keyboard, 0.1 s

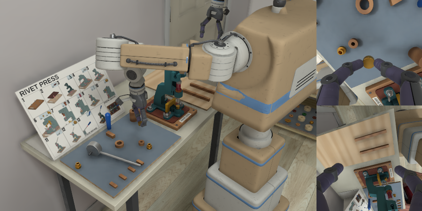R 239 566 1399, -15 98 -10, 56 0 -83, 89, tips 0 -53 146, 0 53 146. L -72 756 1007, 4 100 5, -45 -2 89, 16, tips 0 16 145, 0 -17 146. Base. Camera 853, 0 56 83, 100 0 0

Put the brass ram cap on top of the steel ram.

L> d15 r19 w12 q2 x15
